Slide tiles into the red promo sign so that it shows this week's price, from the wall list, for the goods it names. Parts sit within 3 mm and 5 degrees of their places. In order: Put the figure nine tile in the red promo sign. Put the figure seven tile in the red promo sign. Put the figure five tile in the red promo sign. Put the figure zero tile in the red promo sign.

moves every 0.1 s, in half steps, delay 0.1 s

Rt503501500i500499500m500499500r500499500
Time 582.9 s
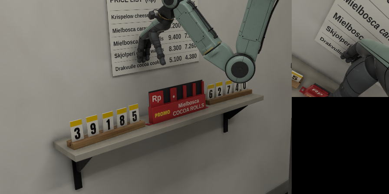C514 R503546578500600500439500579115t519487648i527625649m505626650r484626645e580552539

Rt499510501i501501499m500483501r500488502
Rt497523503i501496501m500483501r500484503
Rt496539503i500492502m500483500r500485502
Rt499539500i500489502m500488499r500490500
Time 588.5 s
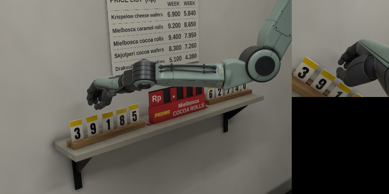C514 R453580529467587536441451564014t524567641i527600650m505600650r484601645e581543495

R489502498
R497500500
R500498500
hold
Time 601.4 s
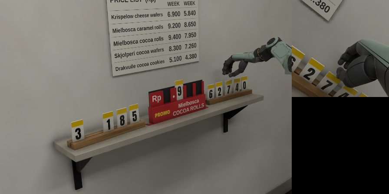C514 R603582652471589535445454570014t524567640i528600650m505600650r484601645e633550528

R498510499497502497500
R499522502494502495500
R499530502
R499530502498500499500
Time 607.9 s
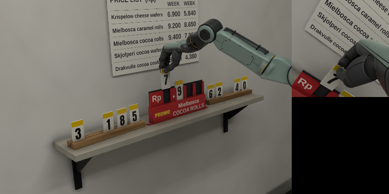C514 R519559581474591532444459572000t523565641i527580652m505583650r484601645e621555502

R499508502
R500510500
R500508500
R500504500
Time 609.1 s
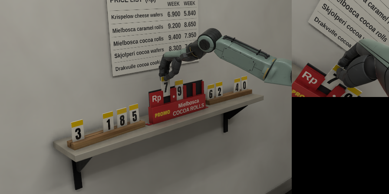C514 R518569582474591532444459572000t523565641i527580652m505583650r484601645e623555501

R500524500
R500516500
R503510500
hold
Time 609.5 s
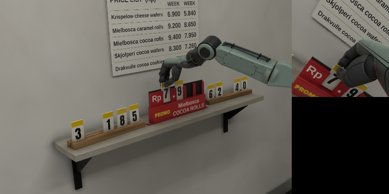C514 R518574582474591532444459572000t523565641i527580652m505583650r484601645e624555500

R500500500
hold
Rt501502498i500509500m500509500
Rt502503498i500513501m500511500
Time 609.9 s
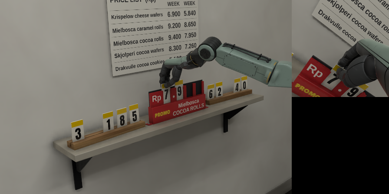C514 R519575582474591532444459572000t523565641i527580652m505583650r484601645e625555500

Rt502504497i499514501m501510500
Rt502504497i500514500m500512500
Ri500507499m500507500
Ri501502499
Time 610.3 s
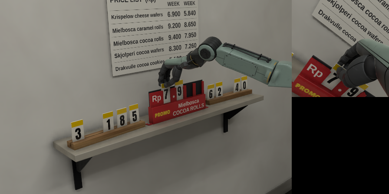C514 R519575581474591532444459572010t524567639i527596653m505595650r484601645e625555500

Rt500502500i500498500
Rt499501501
hold
Rt498502500
Rt499503498m500499500
Rt499503497
Rt500502497
Rt500501497
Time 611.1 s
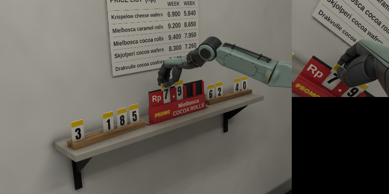C514 R519575581474591532444459572011t523568639i527597652m505599650r484601645e625555500

R503492497t502502497
R507480492
R505466491t502503499
R499456489t500499503i500501499m500501500
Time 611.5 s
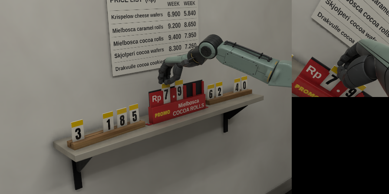C514 R519572580474591532444459572010t525569636i527597652m505599650r484601645e625555499

R477462475505500504500t499498503i500503498
R453480459512498508500t499497503
R437498451516496512500i500502499
R430508447518492513500
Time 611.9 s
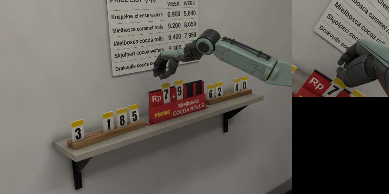C514 R513565574470588537445452569013t524567640i527600651m505600650r484601645e624555499

R422510446509490508500
R418512448498490499500
R420524457492492493500
R428538470490496494500
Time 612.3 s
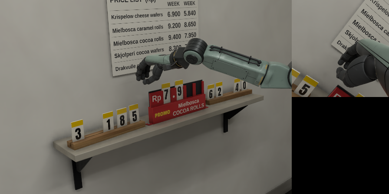C514 R495568563465585539443448563014t524567640i527600650m505600650r484601645e618555500

R454554486490498494500
R479560500494498495500
R493550508496498499500
R498534506
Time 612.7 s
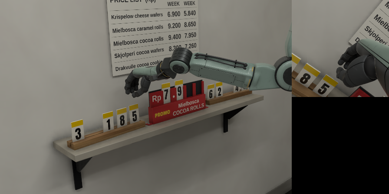C514 R486579560469589534439454565014t524567640i527600650m505600650r484601645e609553502

R500516503498500499500
hold
R500500500
hold
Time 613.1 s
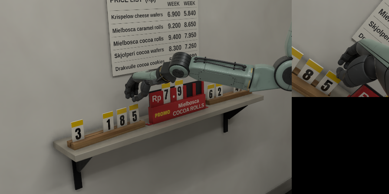C514 R486583561469589533439455565014t524567640i527600650m505600650r484601645e608553502

R500502500
R500510500497500497500
R498520499495498496500
R498526499497498497500
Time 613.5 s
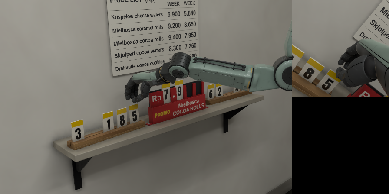C514 R486584560470590532438456566014t524567640i527600650m505600650r484601645e608553502

R500528500
R500524503
R497518503
R499510502
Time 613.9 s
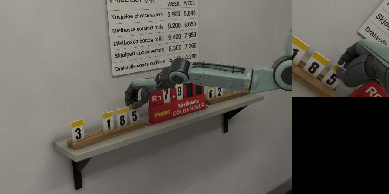C514 R486590561471591531438458566014t524567640i527600650m505600650r484601645e608553503

hold
hold
hold
Ri500486500m500489501
Ri502493502
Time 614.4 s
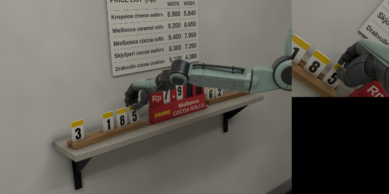C514 R486591561471590531438457566014t524567640i527600651m505599650r484601645e608553503

Ri501492502m500489500
Ri500492501m500491499
Ri499489500
Ri499488499
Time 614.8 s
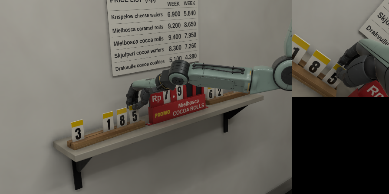C514 R486591561471590531438457566000t524567640i528586652m505585650r484601645e608553503

Ri500487499m500497500
Rt500502499i500487498m501496500
Rt500504498m501498500
Rt500506496
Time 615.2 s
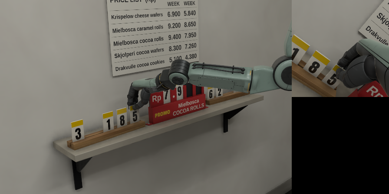C514 R486590561471590531438457566000t524564642i528580653m505581650r484601645e608553503

Rt500509494m500500499
Rt500511493m499500499
R500500500
R500486500
R500470500
R504446495
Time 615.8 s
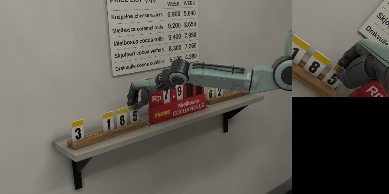C514 R486590561471591531438458566000t523565640i528580653m505582649r484601645e608553503

R509430487
R519422475505500504500
R532422467509500508500
R546424471515500513500
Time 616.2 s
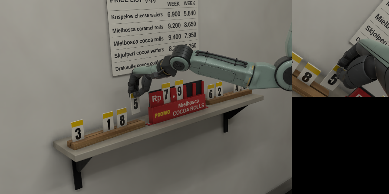C514 R488575558469590532438456565000t523565640i528580653m505583650r484601645e610553502

R560430486518502516500
R575454512517504517500
R583476535515506516500
R584488552
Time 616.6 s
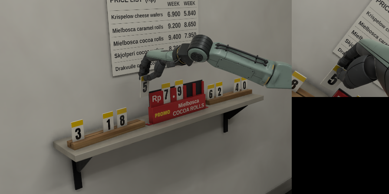C514 R500561555460581543445442560000t523565640i528580653m505583650r484601645e624555498

R579490561502504501500
R574492564497504495500
R570496563494504492500
R565496562491502492500
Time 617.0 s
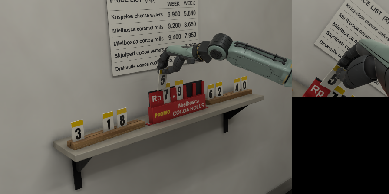C514 R518558568460580545448439560000t523565640i528580653m505583650r484601645e636555494

R563496562491502492500
R561496561491502489500
R558498558491502489500
R554498557489502491500
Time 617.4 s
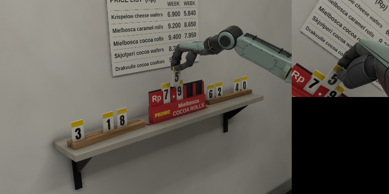C514 R532558581465585539445448565000t523565640i528580653m505583650r484601645e635555492

R552498556489502491500
R548498555491502489500
R540502551492502491500
R520502541494502495500
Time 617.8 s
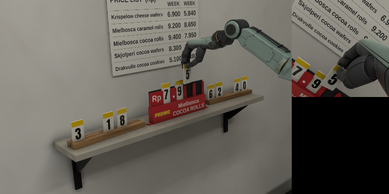C514 R544558593472590533442457569000t523565640i528580653m505583650r484601645e630555496

R502504528495502496500
R495502515
hold
hold
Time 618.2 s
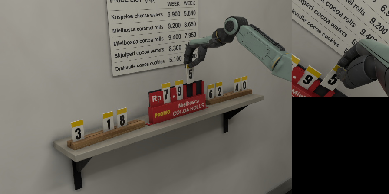C514 R546559600475592529441461571000t523565640i528580653m505583650r484601645e626555501

hold
R497502503502506501500
R493504505502512504500
R493506505500514506500
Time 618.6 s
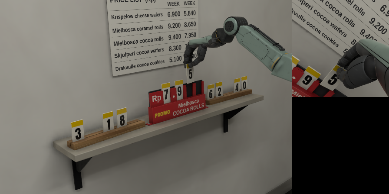C514 R546559600475592531443461572000t523565640i528580653m505583650r484601645e626555501

R495504503502512507500
R495502503
R496502505502502501500
R499504504
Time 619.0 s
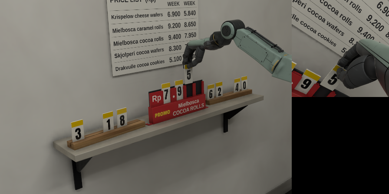C514 R545560601474591533450458576000t523565640i528580653m505583650r484601645e627555500

R499506502
R500508500
R500508500
R500506500
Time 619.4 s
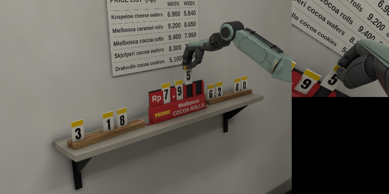C514 R544561602474590534450458576000t523565640i528580653m505583650r484601645e627555500

hold
hold
hold
R500512500
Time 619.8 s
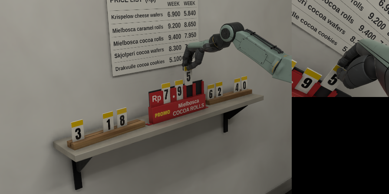C514 R544562602474590534450457576000t523565640i528580653m505583650r484601645e627555500

R500524500
R500534500
R501540498
R501540498
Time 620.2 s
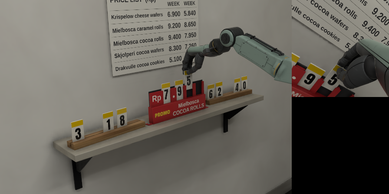C514 R544568602474591534450458576000t523565640i528580653m505583650r484601645e628555498

R500534500
R500526500
R500518500
R500508500
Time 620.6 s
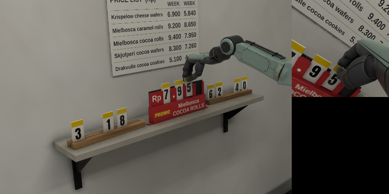C514 R544574602474590534450458576000t523565640i528580653m505583650r484601645e630555496

hold
hold
Rt502503500i500513501m500511500
Rt503504500
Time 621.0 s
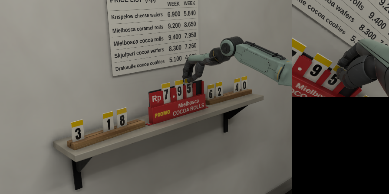C514 R544575602474590534450457576000t523565640i528580653m505584650r484601645e630555496

Rt503505500i499514501m501510500
Rt503506499i500512500m500511500
Rt502506497i501506499m500507500
Rt502506496i501502500m499504500
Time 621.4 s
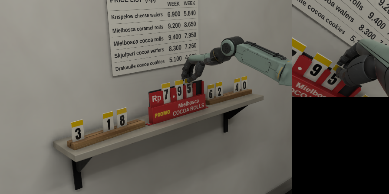C514 R545575601474590534450457576012t524567642i528598654m505599650r484601645e630555496

Rt501504494i501498500
Rt500500496m500499500
Rt499498497i500499500
Rt499499498
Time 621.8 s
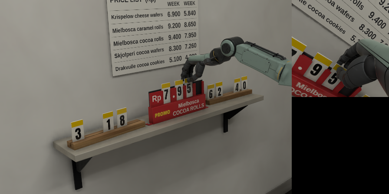C514 R545575602474590534450458576013t524566639i529597653m505600650r484601645e630555496

R499500502t499503498
Rt500508498
R500498500t501511498
R503490497t502513498
R505480494
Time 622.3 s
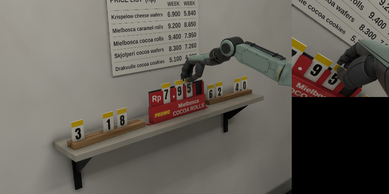C514 R544575601474590534450458576012t523567639i529597653m505600650r484601645e630555496

R507462498t503509497
R512450505t503502498
R534460522500500500500t500493502i499502499
R557478541504500501500t498491503i499506498
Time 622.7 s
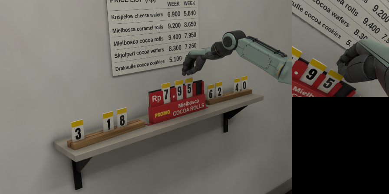C514 R546568601474590534450457576002t526577637i529597653m505600650r484601645e630555496

R572496554509498505500t498492503i499507498m500501500
R576506558512496508500i499503498
R575510557515496507500i499499499
R572512557516498509500i500497499
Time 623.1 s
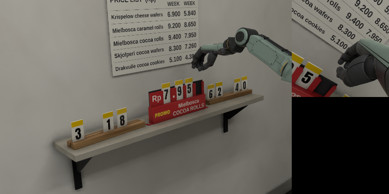C514 R560565612470587538450451572015t524568640i528603651m505600650r484601645e630555496

R572514560516498509500
R574514561516496509500
R576516566513496506500
R579516568510498504500
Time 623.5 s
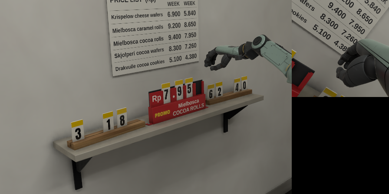C514 R576568626463580547452440564014t524567640i527600650m505600650r484601645e629555499

R577516570
R574518567
R571518564497500497500
R568518562495500496500
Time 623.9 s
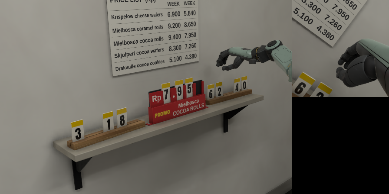C514 R593571641460577550452436560014t524567640i527600650m505600650r484601645e630554511

R564516561494500495500
R559518557494500495500
R555518553492500493500
R552516550492502491500
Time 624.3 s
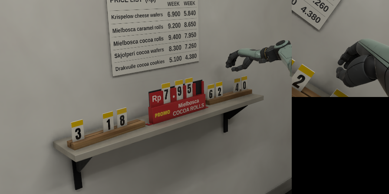C514 R608576654462580547450440562014t524567640i527600650m505600650r484601645e635551527

R550514549492502491500
R547514546491500492500
R544514544491500492500
R541512541489502491500
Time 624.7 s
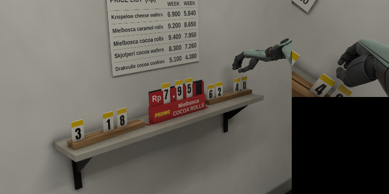C514 R619580665466585541447447566014t524567640i527600650m505600650r484601645e640545540

R535510533491502492500
R526506525494500495500
R515502513
hold
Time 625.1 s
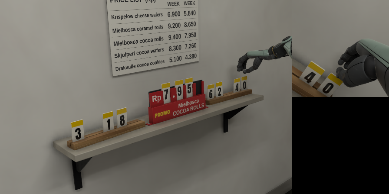C514 R627582672471589536445454569014t524567640i527600650m505600650r484601645e643539551

R500500500500502497500
hold
R498500499500500500500
hold
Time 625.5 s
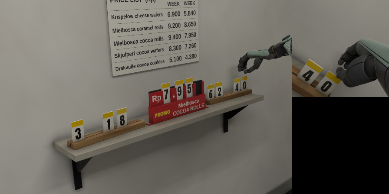C514 R627582673472589536445455570014t524567640i527600650m505600650r484601645e643538551

R500500500
R500508500498500499500
R498518499495502496500
R498528499495502496500
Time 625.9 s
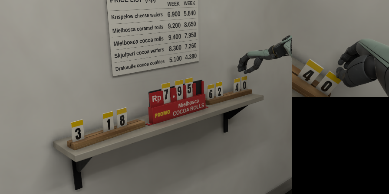C514 R627583673472589535444455570014t524567640i527600650m505600650r484601645e643538551

R500532500
R500526500
R499520502
R499512502
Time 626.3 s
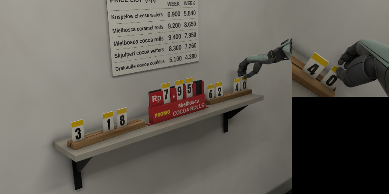C514 R627589673474591533444458571014t524567640i527600650m505600650r484601645e643538552

hold
hold
Ri500496500m500495500
Ri500489501m500489501
